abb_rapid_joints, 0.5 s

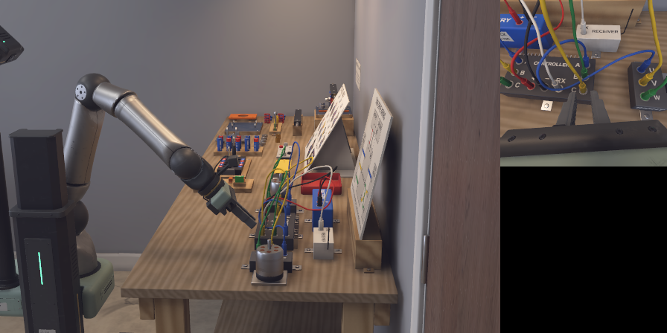R joints 89 12 -31 110 61 37 -82, -129 -543 74, 12 -69 -71, -98 -18 0, 21. Torso joints 329. Base. Camera -1801 -705 670, 96 9 -26, 9 -100 -2
MoveAbsJ [89.4,12.1,-31.0,110.4,61.5,36.8,-82.2], vmax, fine, tool0;
g_MoveTo 21.3;
Set_torso [329.0];
Set_base [0.0,0.0,0.0];

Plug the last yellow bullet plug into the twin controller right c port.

MoveAbsJ [91.5,6.2,-37.6,105.2,41.6,53.8,-75.2], vmax, fine, tool0;
g_MoveTo 84.3;
Set_base [-0.2,0.1,0.0];
